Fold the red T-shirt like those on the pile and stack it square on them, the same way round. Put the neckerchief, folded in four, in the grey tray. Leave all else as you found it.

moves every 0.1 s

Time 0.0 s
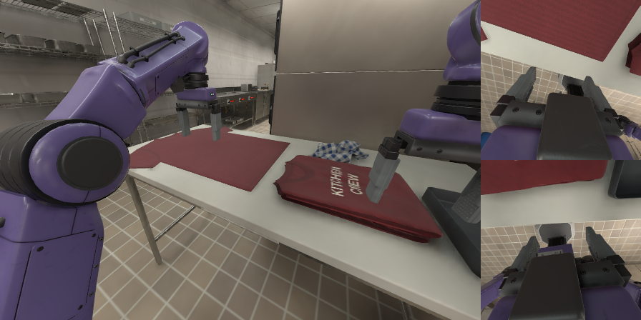C526 R566541295500600500593500462094e597522225 L473536362500600500593500463094e452520290 E522526

hold
R500499500 L500499500
R500495500e500495500 L500495500e500495500
R500490500e500490500 L500490500e500490500
R500484500e501483500 L500483500e500483500
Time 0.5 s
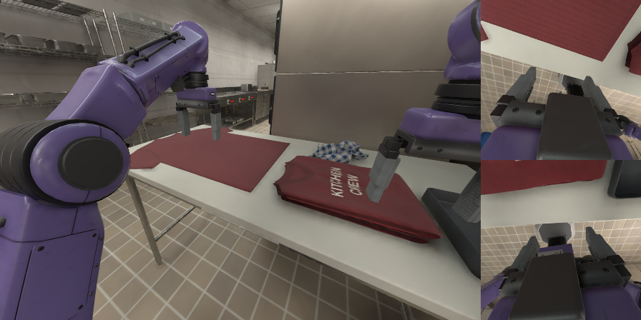C526 R566541295500600500593500462094e596522225 L473536362500600500593500463094e452520290 E522526

R500479500e500478500 L500478500e500478500
R500473500e499474500 L500473500e500475501
R500468500e497471500 L500469500e501475503
R500467499e496471500 L500467500e502476505
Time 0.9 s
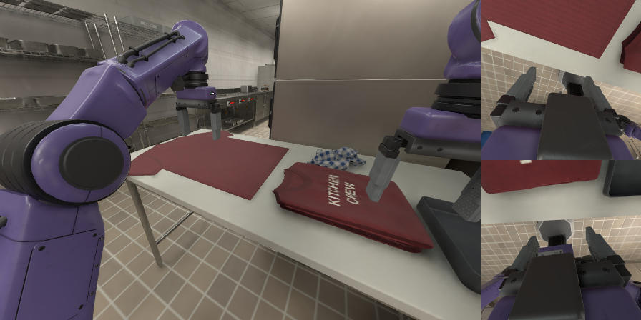C526 R566540295500600500593500462094e596521225 L473536362500600500593500463094e453520290 E522526

R500470499e497472500 L500470500e501476503
R500473500e499474500 L500472500e501475501
R500474500e500474500 L500474500e500474500
R500475500e501474500 L500474500e500473499
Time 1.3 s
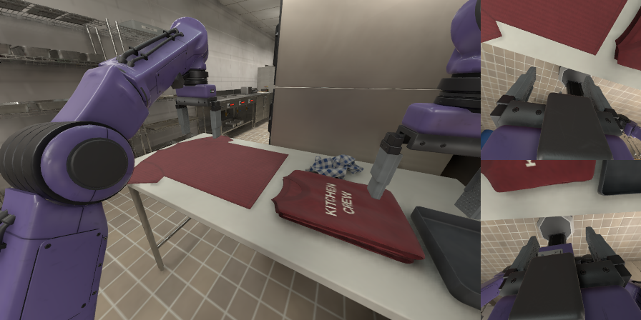C526 R566539295500600500593500462094e595521225 L473535362500600500593500463094e453521291 E522526

R500474500e501474500 L500474500e499473499
R500473500e500473500 L500473500e500473500
R500472500e499473500 L500472500e500474501
R500473500e500473500 L500473500e500474500
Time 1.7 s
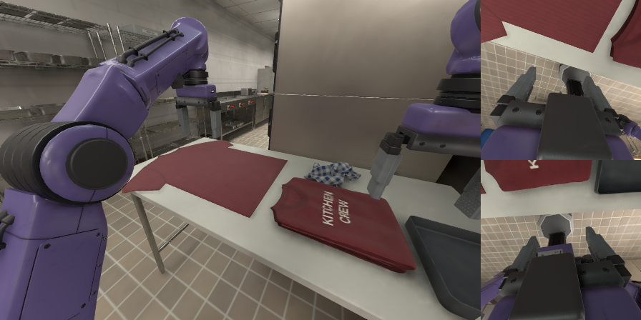C526 R566539295500600500593500462094e595521225 L473535362500600500593500463094e453521291 E522526

R500473500e500474500 L500473500e500474500
R500475500e501474500 L500475500e500473499
R500474500e500474500 L500474500e500473499
R500474500e500474500 L500474500e500473499
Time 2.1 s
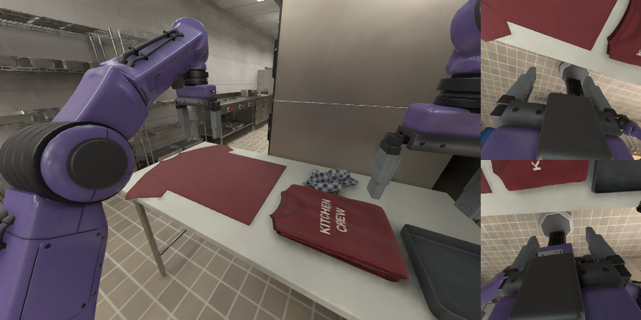C526 R566539295500600500593500462094e595521225 L473535362500600500593500463094e453521291 E522526

R500473500e500474500 L500473500e500473500
R500473499e500473500 L500473500e500474500
R500474499e500474500 L500474500e500473500
R500474500e500474500 L500474500e499473500
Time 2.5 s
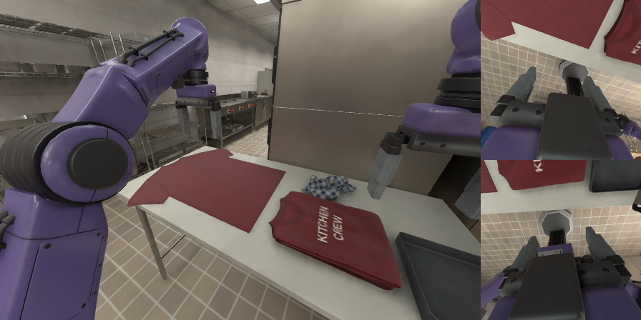C526 R566539295500600500593500462094e595520225 L473535362500600500593500463094e453520291 E522526

R500474500e500474500 L500474500e499473499
R500474500e500474500 L500473500e500473500
R500474500e500474500 L500474500e500473499
R500476500e502475500 L500476500e499472498
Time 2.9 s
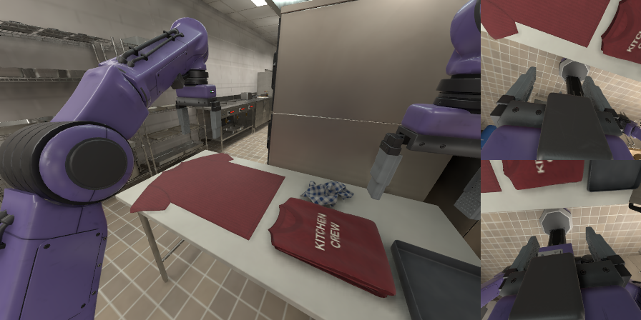C526 R566539295500600500593500462094e595521225 L473535362500600500593500463094e453521291 E522526

R500481500e505477500 L500481500e498471495
R500487500e504484500 L500486500e498478496
R500493500
hold
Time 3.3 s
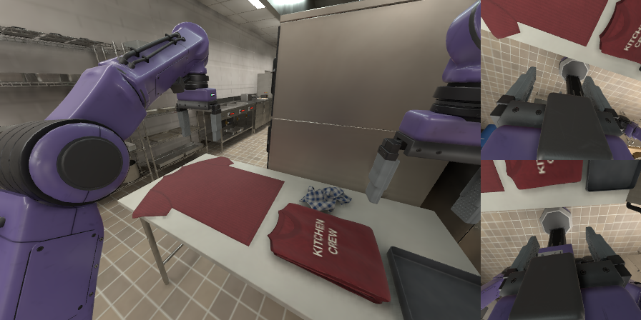C526 R566541295500600500593500462094e597522225 L473537362500600500593500463094e452520290 E522526

hold
hold
E487513
R500499499 L500499499 E463535
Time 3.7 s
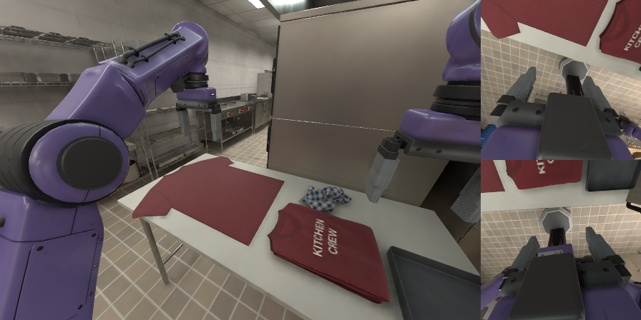C527 R566541295500600500593500463094e597521226 L472536362500600500593500463094e452520290 E522526

E439557
E431564
E446550
hold
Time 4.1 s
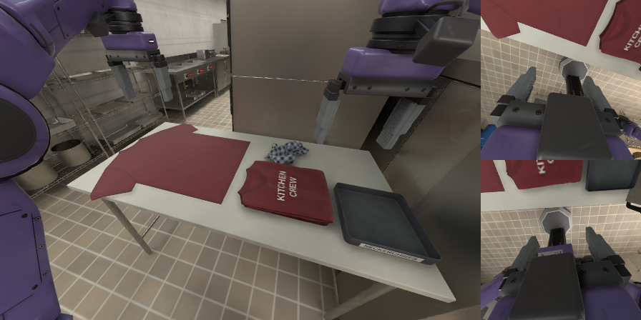C540 R547535310500600500599500486094e594516250 L440531352500600500599500487094e438515278 E508539

hold
hold
hold
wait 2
E501501
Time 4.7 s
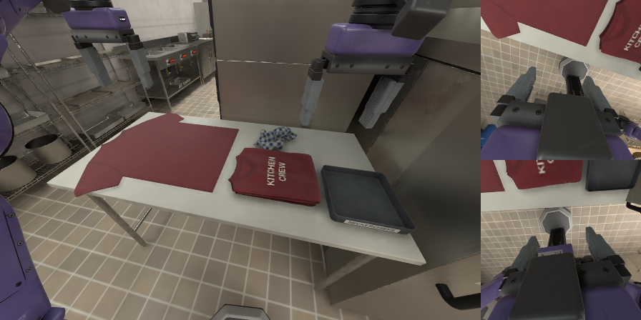C542 R543534313500600500600500491094e593515255 L434530350500600500600500491094e436514275 E505542

E514510
E542528
E576552
E603570
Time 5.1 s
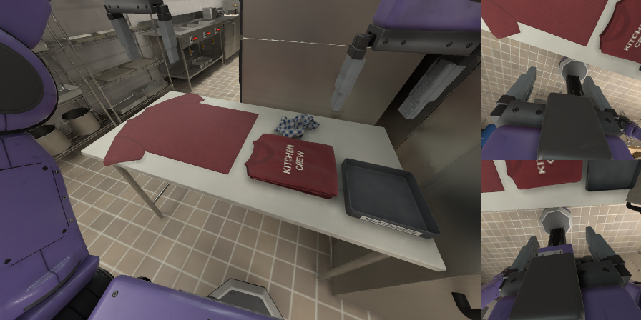C549 R558532305500600500596500473094e596512240 L457527361500600500597500474094e445511288 E515549

E613578
E602570
E572550
hold
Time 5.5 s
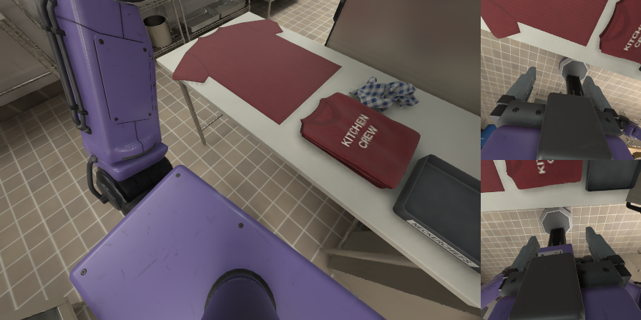C565 R583527282500600500579500438094e592507207 L512522373500600500579500438094e472506310 E538565

hold
hold
hold
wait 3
R500498500 L500498500
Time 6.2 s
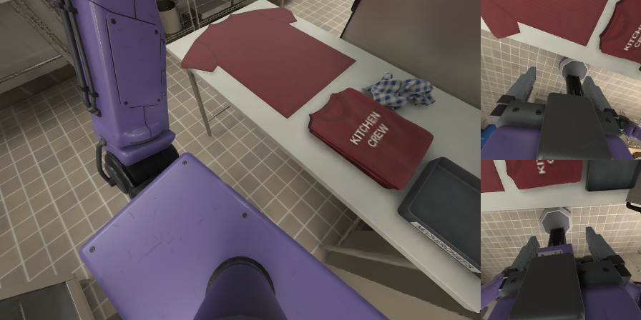C566 R584526280500600500576500435094e591507204 L517522373500600500577500436094e475506311 E540566

R500493500e501494500 L500493500e500493500
R500486500e501486500 L500486500e500485499
R500479500e501478500 L500479500e500477499
R500473499e499474500 L500472499e501476501
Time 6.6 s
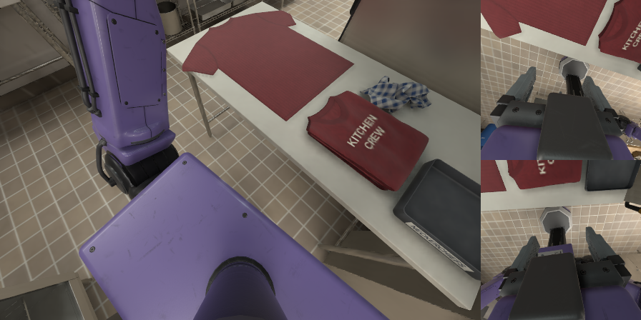C566 R584526280500600500576500435094e591508204 L517522373500600500577500436094e475507311 E540566

R500468499e496472501 L500468499e503477504
R500469500e497472501 L500469500e502477503
R500471500e497472501 L499471501e502476502
R500473500e499473500 L500473501e501475501
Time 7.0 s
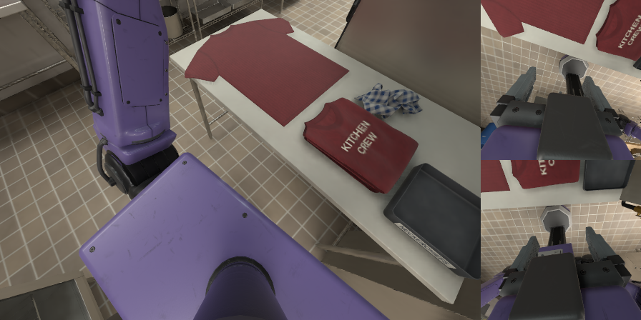C566 R584525280500600500576500435094e590508204 L517520373500600500577500436094e476507312 E540566

R500474500e500474500 L500474500e500474500
R499475500e501475500 L500475499e499474499
R500475500e500475500 L500474499e500474500
R500474500e500474500 L500474500e500475500
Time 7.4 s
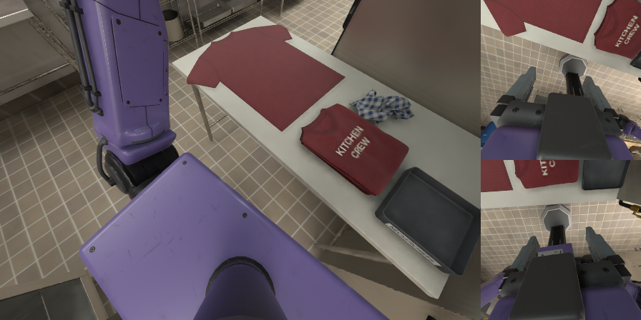C566 R584525280500600500576500435094e590507205 L517520373500600500577500436094e476507312 E540566

R500474500e500474500 L500474500e500474500
R500475500e501475500 L500475500e499473499
R500475500e501475500 L500475500e499473499
R500475499e501474500 L500474500e500474500
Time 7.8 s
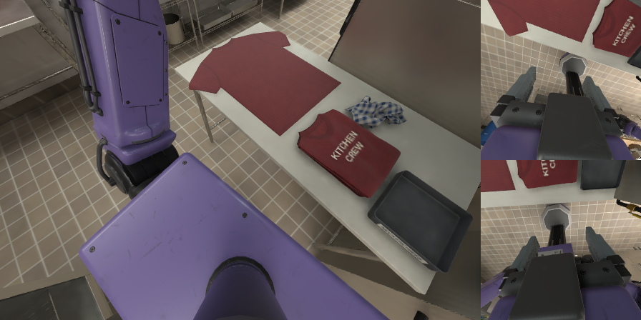C566 R584525280500600500576500435094e590508204 L517520373500600500577500436094e476507312 E540566

R500474500e500474500 L500474500e500474500
R500476500e501475499 L500476500e499473499
R500479500e504477499 L500480500e497471496
R499486500e505483499 L500486500e497477496
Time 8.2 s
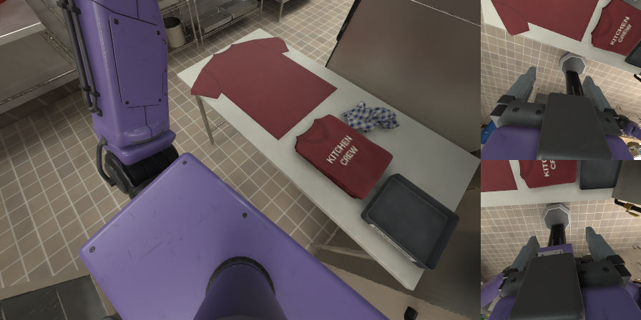C566 R584526280500600500576500435094e591508204 L517521373500600500577500436094e475507311 E540566

hold
hold
hold
hold
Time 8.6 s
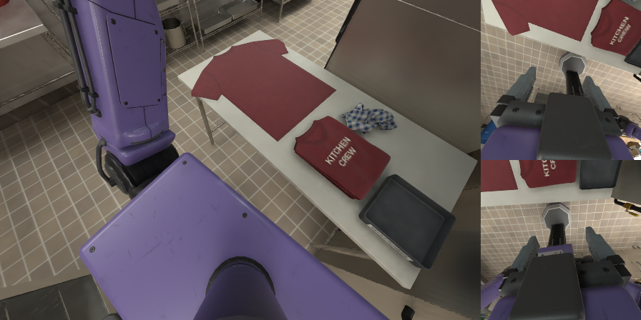C566 R584527280500600500576500435094e592507204 L517522373500600500577500436094e475505311 E540566

R500499500
hold
B500500501
B500500505
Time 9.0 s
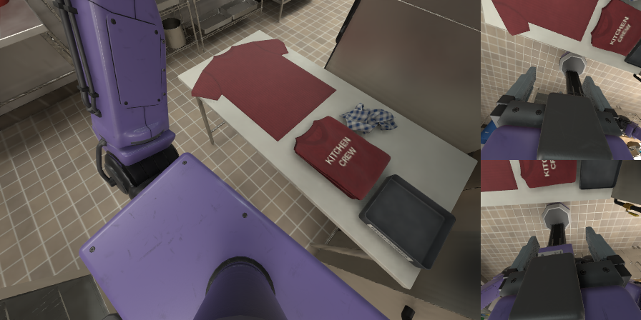C566 R584526280500600500576500435094e592507204 L517522373500600500577500436094e475505311 E540566

B500500512
B500500522
L498500501 B500500530
B500500538
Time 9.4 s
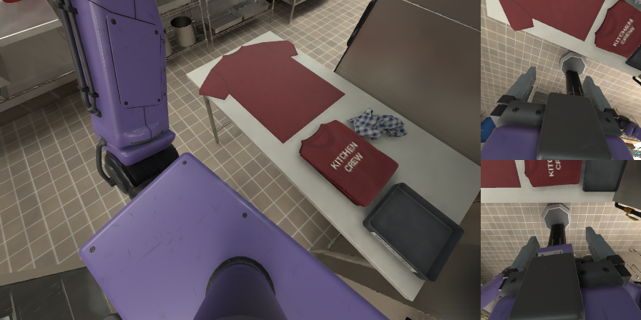C566 R584527280500600500576500435094e591507203 L517522373500600500577500436094e476505311 E540566

R498500501 B500500545
L498499500 B500500553
B500500559
B500500565
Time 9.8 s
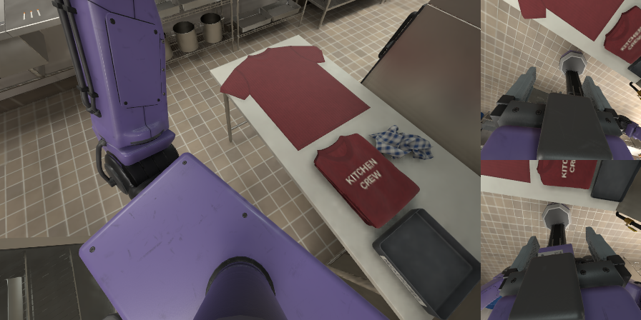C566 R584527280500600500576500435094e591507202 L516522373500600500577500436094e476505311 E540566

R499499501 B500500570
L498500500 B500500575
B500500579
B500500583
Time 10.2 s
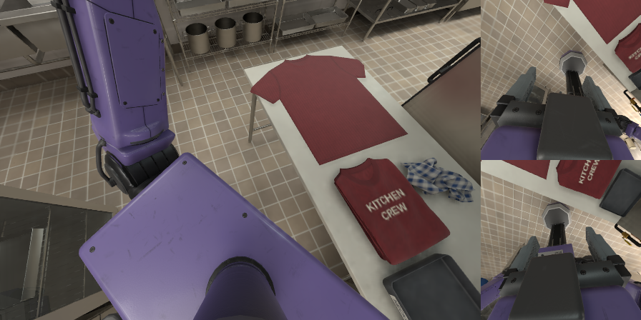C566 R584527280500600500576500435094e591507202 L516522373500600500577500436094e477505311 E540566

B500500586
B500500588
B500500589
B500500590
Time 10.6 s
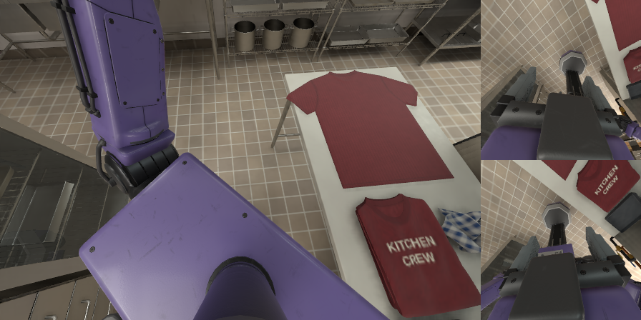C566 R584527280500600500576500435094e591507201 L516522373500600500577500436094e477505311 E540566

B500500590
B500500588
B500500586
B500500583
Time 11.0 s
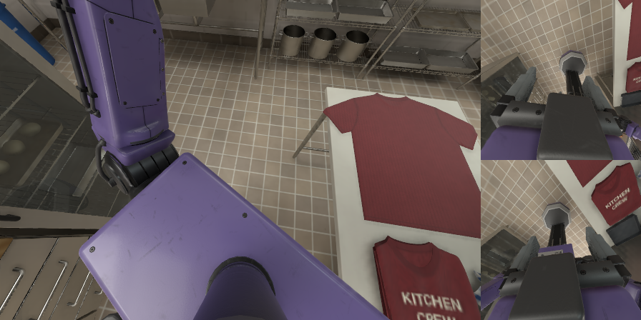C566 R584526280500600500576500435094e591507204 L516522373500600500577500436094e474505311 E540566

B500500580
B500500575
B500500570
R500500499 B500500565
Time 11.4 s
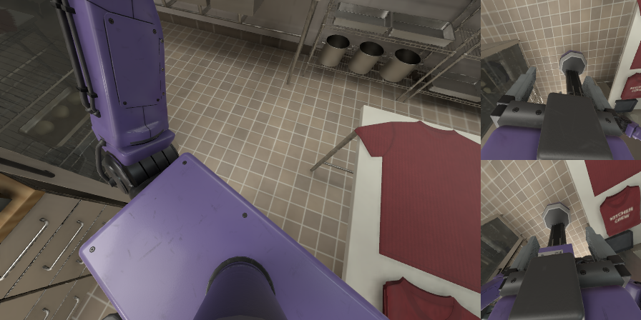C566 R584526280500600500576500435094e591507202 L516522373500600500577500436094e476505311 E540566

B500500559
L501500499 B500500552
B500500544
B500500536
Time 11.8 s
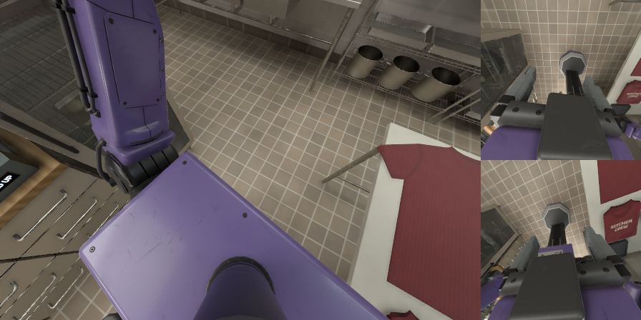C566 R584526280500600500576500435094e591507203 L516522373500600500577500436094e476505311 E540566

R501500499 L502499499 B500500529
B500500521
R501500498 B500500513
L501500500 B501500505
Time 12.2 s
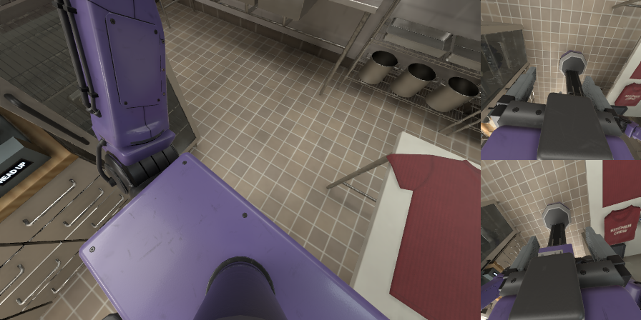C566 R584526280500600500576500435094e592507204 L516522373500600500577500436094e475505311 E540566

B507500500
B516500499
B527500499
B537500499
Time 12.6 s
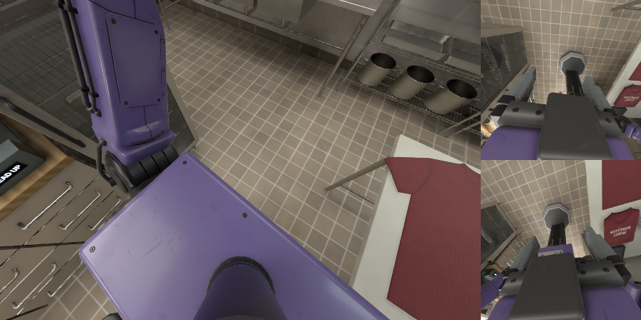C566 R584526280500600501576500435094e591507204 L517521373500600501577500436094e475506311 E540566

L504503505 B547500499
B555500499
B562500499
B567500498
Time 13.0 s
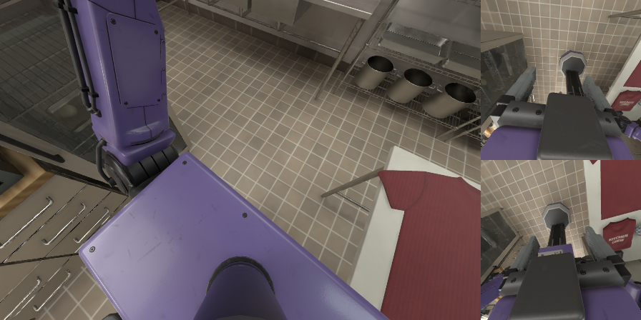C566 R584526280500600500576500435094e590507202 L517522373500600500577500436094e473505308 E540566

B570500498
B572500499
B573500499
B572500499
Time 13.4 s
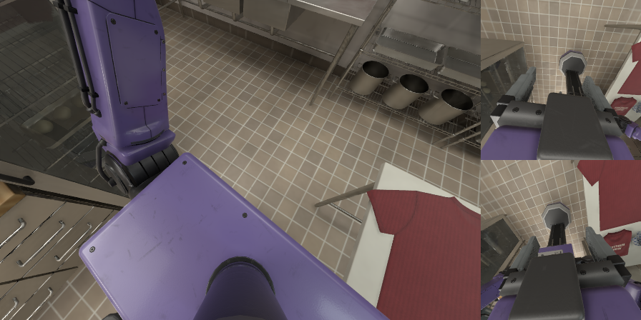C566 R584527280500600500576500435094e589507201 L517522373500600500577500436094e472505308 E540566

B568500499
B564500499
B558500499
B550500499
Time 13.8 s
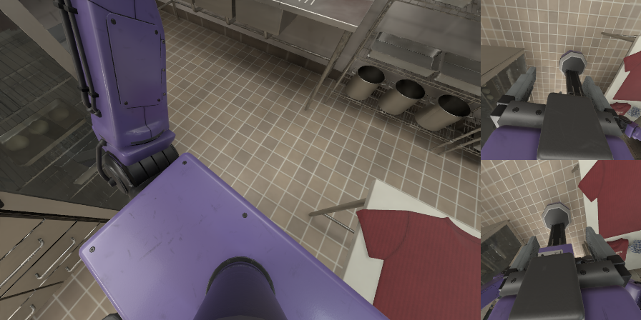C566 R584527280500600500576500435094e589507202 L517522373500600500577500436094e473505308 E540566

B541500499
B532500499
B522500499
B511500500
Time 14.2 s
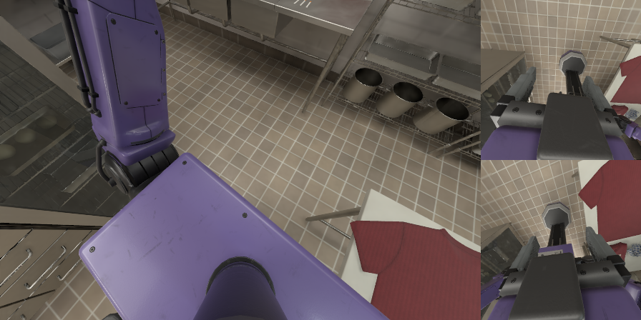C566 R584527280500600500576500435094e591507203 L516522373500600500577500436094e474505310 E540566

B503500498
B500500493
B499500485
B500500477
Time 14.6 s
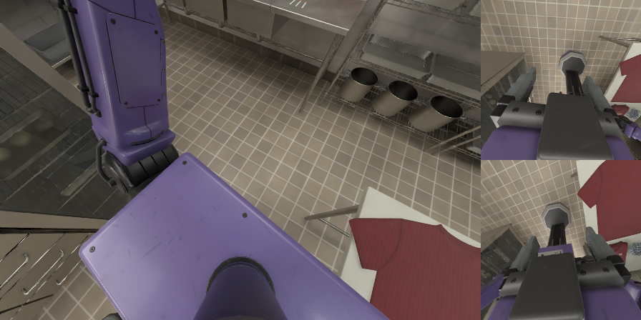C566 R584526280500600500576500435094e592507204 L517522373500600500577500436094e476505311 E540566

L503501501 B500500469
R503501500 B500500462
L502500500 B500500455
L501499498 B500500448
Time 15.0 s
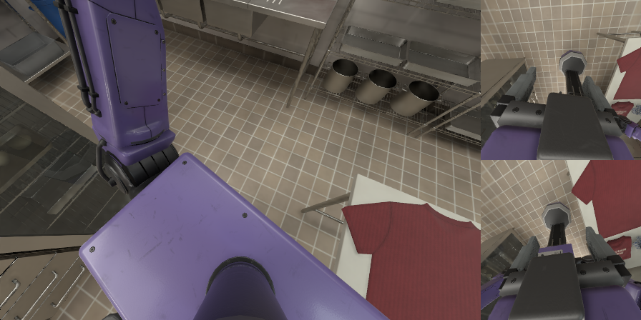C566 R584527280500600500576500435094e592507205 L517522373500600500577500436094e473505310 E540566

B500500442
B500500437
R501500499 B500500432
L501500500 B500500426
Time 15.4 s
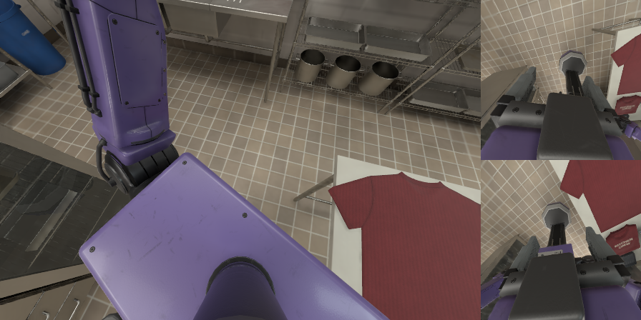C566 R584527279500600500576500435094e592507206 L517522373500600500577500436094e473506310 E540566

B500500422
B500500419
B500500416
L500499499 B500500413
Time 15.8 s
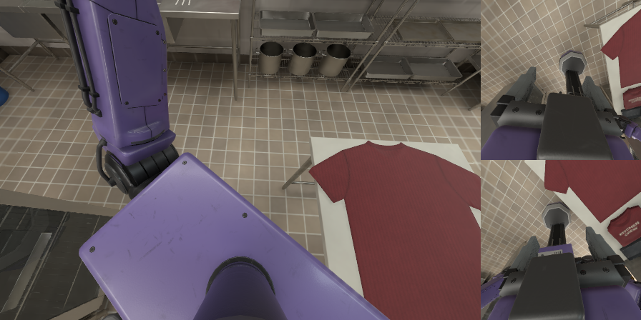C566 R584527279500600500576500435094e592507207 L517522373500600500577500436094e473506310 E540566

B500500411
B500500410
B500500409
B500500410
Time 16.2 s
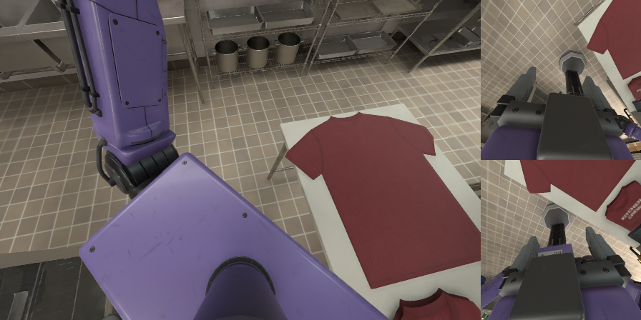C566 R584527279500600500576500435094e592507207 L517522373500600500577500436094e472506310 E540566

B500500411
B500500412
B500500414
B500500417
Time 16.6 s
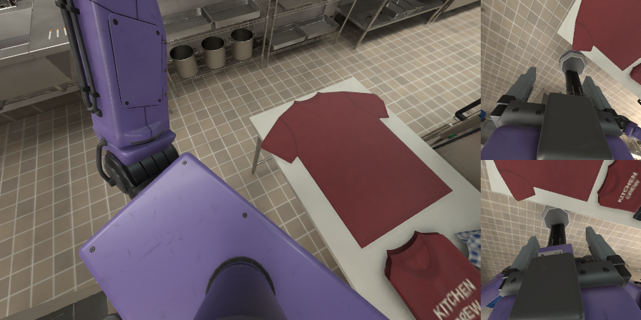C566 R584527279500600500576500435094e592507207 L517522373500600500577500436094e473506310 E540566

B500500420
B500500424
B500500429
B500500435
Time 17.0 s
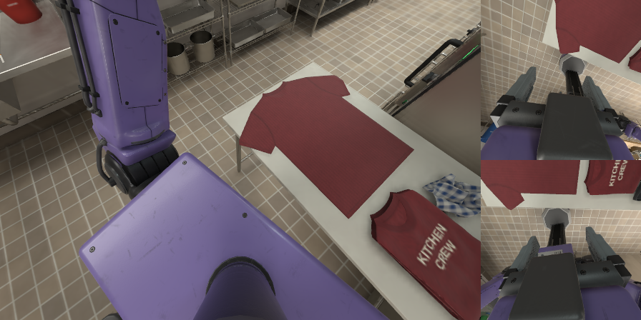C566 R584527279500600500576500435094e592507204 L517522373500600500577500436094e475506311 E540566

B500500440
B500500446
B500500452
L499500500 B500500459
